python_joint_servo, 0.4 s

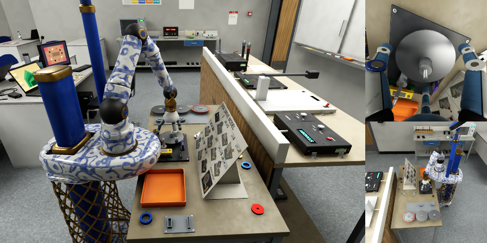R joints -81 33 -23 130 33 23 29, 232 302 863, 0 0 -100, 100 2 0, 142, tips 0 -82 147, 69 39 148, -70 39 148. Torso joints 576. Base. Camera 450 -742 1512, -13 87 -47, 99 15 0
arm.servo_j([-1.410, 0.578, -0.401, 2.262, 0.581, 0.395, 0.504])
arm.gripper.move(0.142)
arm.move_thumb(0.000, -0.082, 0.147)
arm.move_index(0.069, 0.039, 0.148)
arm.move_middle(-0.070, 0.039, 0.148)
torso.move(0.576)
base.move(0.000, 0.000, 0.000)

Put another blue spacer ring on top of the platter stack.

arm.servo_j([-1.420, 0.568, -0.411, 2.263, 0.571, 0.405, 0.514])
arm.move_index(0.070, 0.041, 0.147)
arm.move_middle(-0.071, 0.040, 0.147)
